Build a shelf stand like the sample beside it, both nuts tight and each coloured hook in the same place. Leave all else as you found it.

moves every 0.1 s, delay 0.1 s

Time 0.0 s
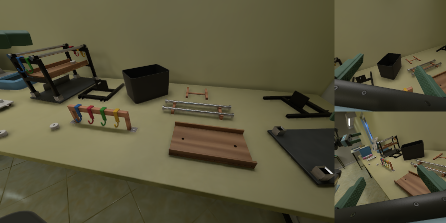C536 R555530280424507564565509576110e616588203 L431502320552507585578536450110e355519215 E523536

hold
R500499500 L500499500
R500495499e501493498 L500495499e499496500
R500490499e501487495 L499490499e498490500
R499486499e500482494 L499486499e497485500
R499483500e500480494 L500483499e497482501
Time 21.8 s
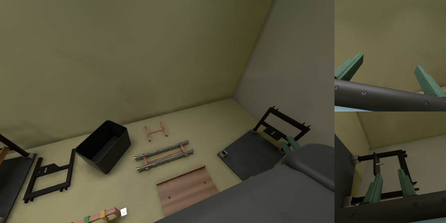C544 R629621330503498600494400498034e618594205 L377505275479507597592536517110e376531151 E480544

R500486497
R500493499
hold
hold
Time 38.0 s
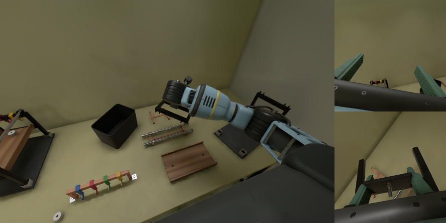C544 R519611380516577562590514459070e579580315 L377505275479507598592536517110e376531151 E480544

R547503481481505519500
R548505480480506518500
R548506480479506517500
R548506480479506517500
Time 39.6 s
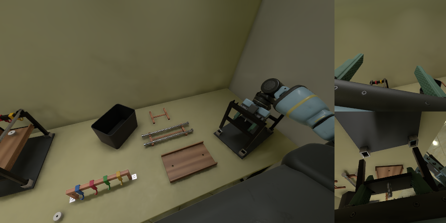C544 R588627351452582470554501416070e621575291 L377505275479507597592536517110e376531151 E480544

R500503500
hold
hold
hold
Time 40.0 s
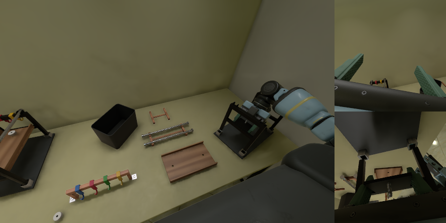C544 R589629351452582469555500416070e620575291 L377505275479507597592536517110e376531151 E480544

R500500500
R500502500499500501500
R499504499
R498505499
R498505499500501500500
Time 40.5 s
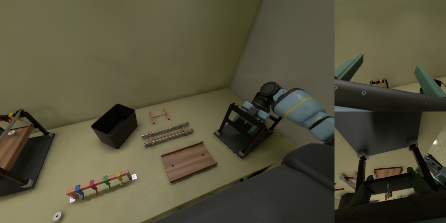C544 R589630351452582469555500416070e620576292 L377505275479507597592536517110e376531151 E480544

R499505500
R500505500
R500505500
R500505500
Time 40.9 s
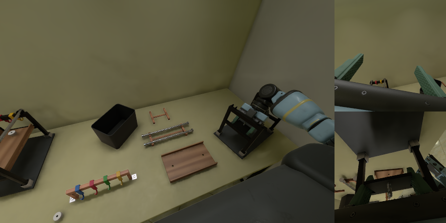C544 R588633351451582469554500416070e619577292 L377505275479507597592536517110e376531151 E480544

R500505500
R500505500
R501505501499500501500
R501504501499500502500
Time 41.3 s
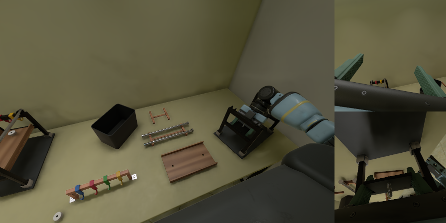C544 R588635351451582469554500416070e619578292 L377505275479507597592536517110e376531151 E480544

R501504501499500502500
R501505501
R501505501499500501500
R501504501
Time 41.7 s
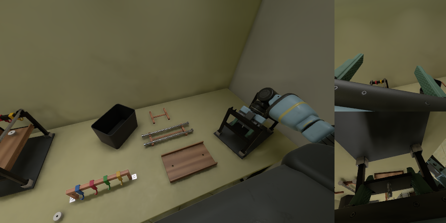C544 R589638351449580467554500416070e617580293 L377505275479507597592536517110e376531151 E480544

R501505500
R501505500500501500500
R500500500500500500500
hold
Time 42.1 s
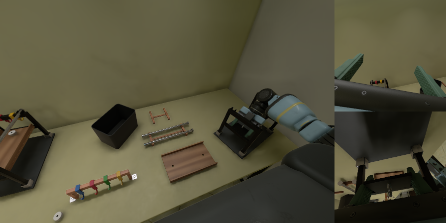C544 R589638351448579466554500416070e615580294 L377505275479507597592536517110e376531151 E480544

hold
hold
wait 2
R500500500500500500522
R500500500500501500500
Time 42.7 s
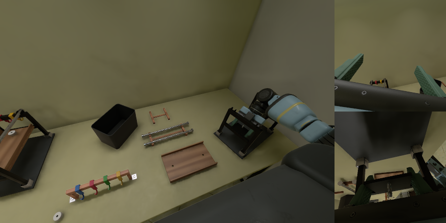C544 R589638351448579467555500416070e616580294 L377505275479507597592536517110e376531151 E480544

hold
hold
hold
R501499501
R502497502
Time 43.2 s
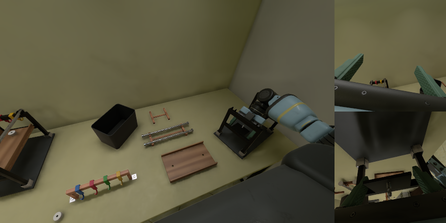C544 R589638351448579467554500416092e616580294 L377505275479507597592536517110e376531151 E480544

R504492503
R506487504
R508479505501500500500
R509472506502501500500
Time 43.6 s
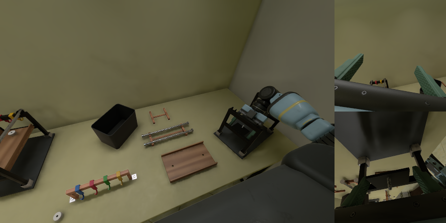C544 R591635352448579467554500416092e616579295 L377505275479507597592536517110e376531151 E480544

R508467506502502500500
R506463505501503499500
R504463503499507498500
R503465502497510497460
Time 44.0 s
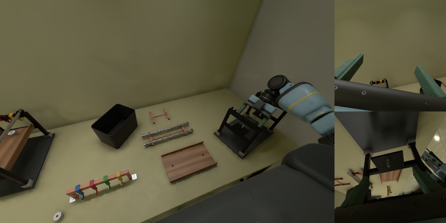C544 R594619355448580471550502413092e620572294 L377505275479507597592536517110e376531151 E480544

R501471501494513496460
R499475500491517495460
R498480499489520493465
R498483498487521492500
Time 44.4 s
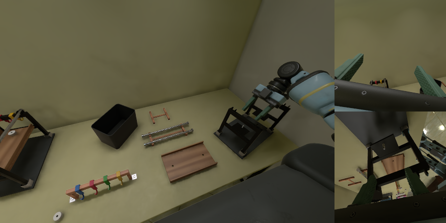C544 R594607355447581474533491406055e623568293 L377505275479507597592536517110e376531151 E480544

R497484498487522492500
R497484498487523493500
R495484497487523493500e506490497
R492486494487523492500
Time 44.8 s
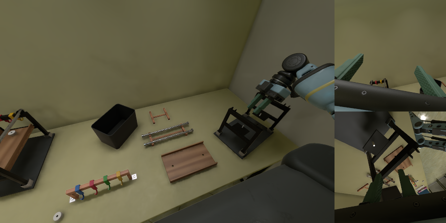C544 R593600355449582476498471404034e625565292 L377505275479507597592536517110e376531151 E480544

R487489490487523492500
R481491486487523493500
R475495481487522494500
R469497477487522494500
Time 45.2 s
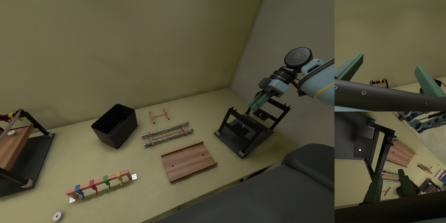C544 R588594350450584478462456419034e628561288 L377504274479507597592536517110e376531151 E480544

R465499474487523493500
R463500472487523493500
R462500471488523494500
R462500472488523494500
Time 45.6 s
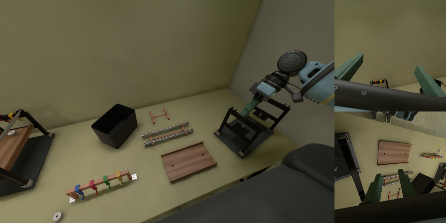C544 R570594338451585478431448450034e633554282 L377504274479507597592536517110e376531151 E480544

R462500471488523494500
R461500472488523494500
R462501472488524494500
R463501473488523494500
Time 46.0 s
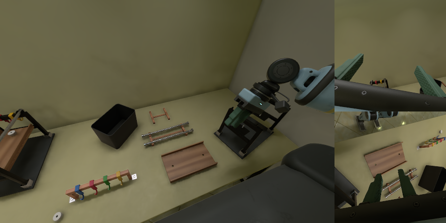C544 R553594326452586480415450488034e633555282 L377504274479507597592536517110e376531151 E480544

R467505476488523494500
R472511480488524494500
R478518484488524494500
R484525488488524495500e495509503
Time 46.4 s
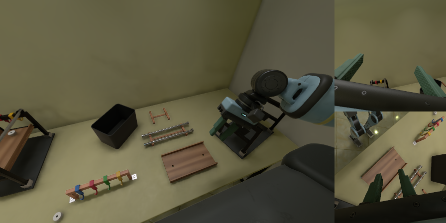C544 R541596316454587481412458522034e630560286 L377504274479507597592536517110e376531151 E480544

R490531493488524495500
R495536496488524494500
R497540497488524494500
R497540498489524495500
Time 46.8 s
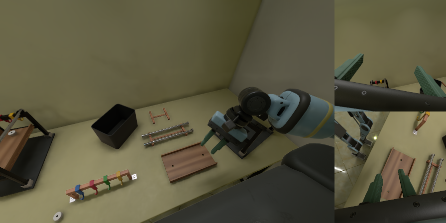C544 R535612313455587482427475563034e628567286 L377505275479507597592536517110e376531151 E480544

R497538499489524495500
R497537499490523495500
R498532499491520495500
R499526499493516496500
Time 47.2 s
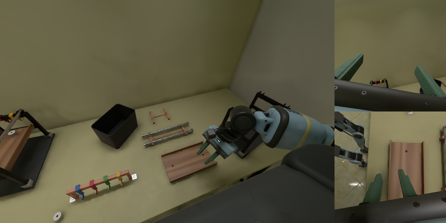C544 R534628312455588484449490586034e627573285 L377505275479507597592536517110e376531151 E480544

R499518500495511497500
R499512499497507498500
R500506499498504499500
R500502500
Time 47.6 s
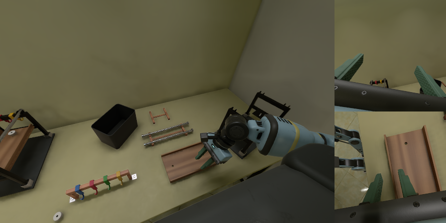C544 R534637311456589484467500594034e625577284 L377505275479507597592536517110e376531151 E480544

hold
hold
R498502500
R495506498
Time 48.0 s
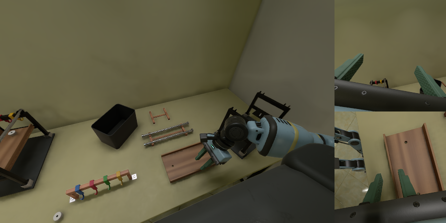C544 R533637312456589484467501594034e625578285 L377505275479507597592536517110e376531151 E480544

R490512496501499501500
R486516495
R486518495
R488520496
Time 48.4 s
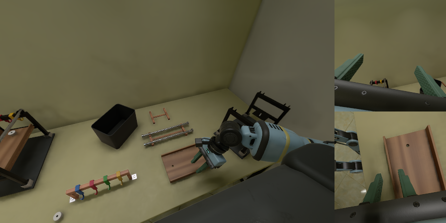C544 R529643310456588484466500594034e622582285 L377505275479507597592536517110e376531151 E480544

R492520497
R495518498
R498516500
R499514500501500500500
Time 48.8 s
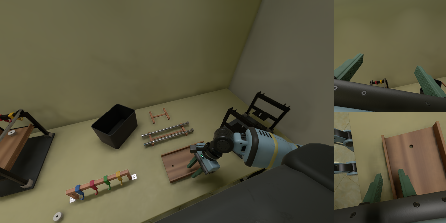C544 R526652309456588484466500594034e618589284 L377505275479507597592536517110e376531151 E480544

R500510500
R500506500
R500503500
hold
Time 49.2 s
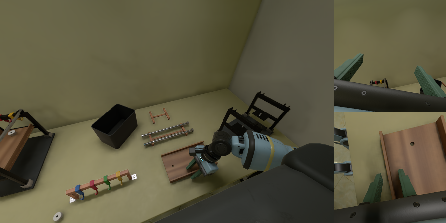C544 R526655309456588485466499594034e617590284 L377505275479507597592536517110e376531151 E480544

hold
R500500500500500500466
hold
hold
hold
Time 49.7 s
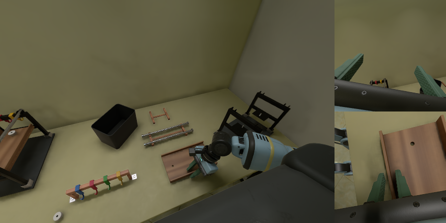C544 R526655309456588485466499594016e617590284 L377505275479507597592536517110e376531151 E480544

hold
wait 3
R500498500
R500496500
R500490501
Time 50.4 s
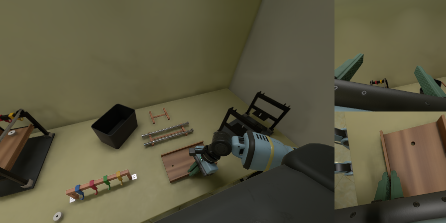C544 R526655309456588485466499594005e617590284 L377505275479507597592536517110e376531151 E480544

R501484501e504490505
R504475501
R507468503500499500500
R511460505500499499500
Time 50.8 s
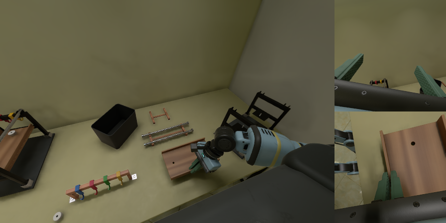C544 R527646309456588485466499594005e619586285 L377505275479507597592536517110e376531151 E480544

R515453507501499499500
R519450508501498499500
R522448510500498498500
R524447511500498498500
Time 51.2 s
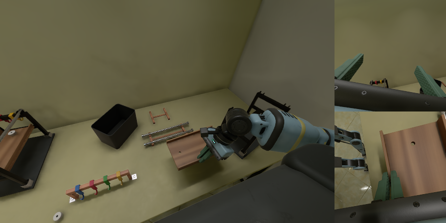C544 R534625312458589485464499593005e625575286 L377505275479507597592536517110e376531151 E480544

R525447512501498498500
R526451512501498498500
R528456513501498498500
R533465516501498498500
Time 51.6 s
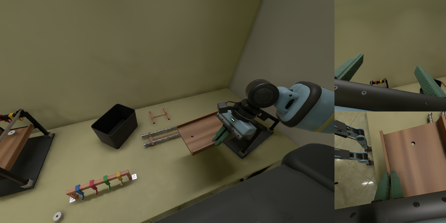C544 R545603318461591484462499592005e631560285 L377505275479507597592536517110e376531151 E480544

R538474519501497497500
R544484521501497497500
R548493523502497497500
R551498524502497496500
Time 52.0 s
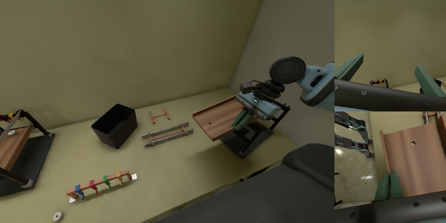C544 R563592326465592484458499591005e635550280 L377505275479507597592536517110e376531151 E480544

R552499525502496496500
R552500525502496496500
R551501525502497496500
R550501525502497496500
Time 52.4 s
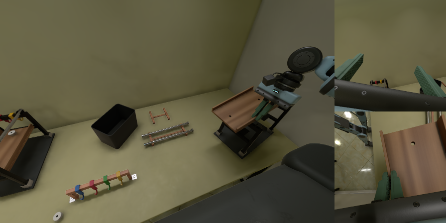C544 R586592336471594484452500588005e637544276 L377505275479507597592536517110e376531151 E480544

R549501524503496496500
R546501523503497496500
R542500521502497496500
R534501517502497497500
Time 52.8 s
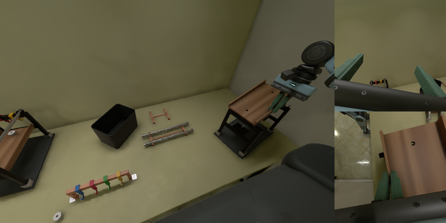C544 R608592346476596486448500586005e636547278 L377505275479507597592536517110e376531151 E480544

R526501514
R517500510501499498500
R509500506
R503500502
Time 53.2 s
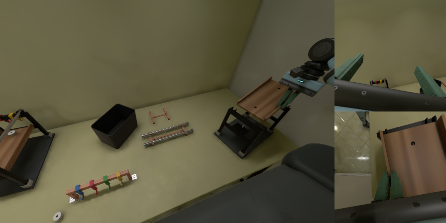C544 R618592351479597486446500584005e633552282 L377505275479507597592536517110e376531151 E480544

hold
R500500500
hold
R500501500501500500500
R500505500
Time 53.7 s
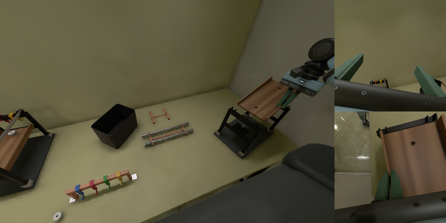C544 R618592351480597487446500584005e633552283 L377505275479507597592536517110e376531151 E480544

R500510500501500499500
R499518500502500498500
R498524499503500498500
R498528499503500498500
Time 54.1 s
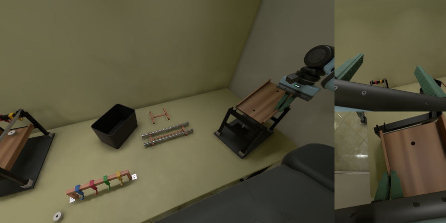C544 R618600351482598489446499584005e635551280 L377505275479507597592536517110e376531151 E480544

R497527499503500498500
R494522497
R492515494501501499500
R490511493501500500500
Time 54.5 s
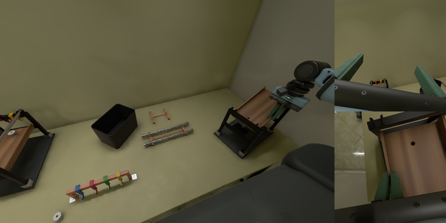C544 R616609350484598492446499584005e635550279 L377505275479507597592536517110e376531151 E480544

R489509493499500503500
R493511496496500508500
R497514499493500511500
R501515501492500511500e491521513
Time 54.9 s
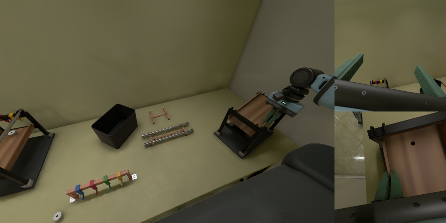C544 R613615348477597488446498584005e636551278 L377505275479507597592536517110e376531151 E480544

R504513504494500510500e490518513
R507509506497500506500
R509506505
R508503505
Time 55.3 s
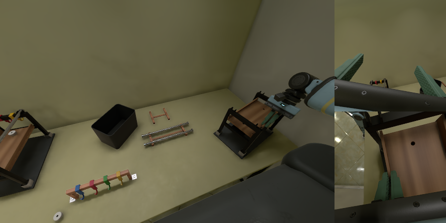C544 R615620350465592480446498584005e631559284 L377505275479507597592536517110e376531151 E480544

R505501504
R502500502
hold
hold
hold
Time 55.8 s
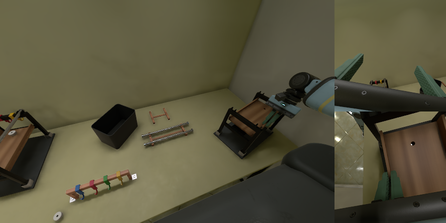C544 R617621351466592480446498584005e630561285 L377505275479507597592536517110e376531151 E480544

R501501499
R501503499
R501504500
R500505500
R500505500
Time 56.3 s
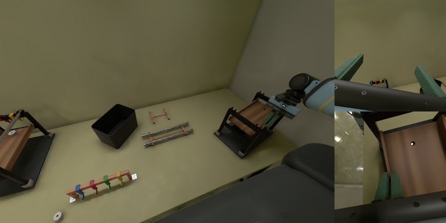C544 R617622351466592480446498584005e630561285 L377505275479507597592536517110e376531151 E480544

R500505500
R499503499
R497501498500500500500
R496499497500500501500
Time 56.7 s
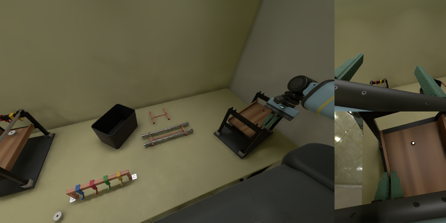C544 R617624350466592480446498584005e630562285 L377505275479507597592536517110e376531151 E480544

R496499497
R495499497500500501500
R495500498499500501500
R497502499499500502500
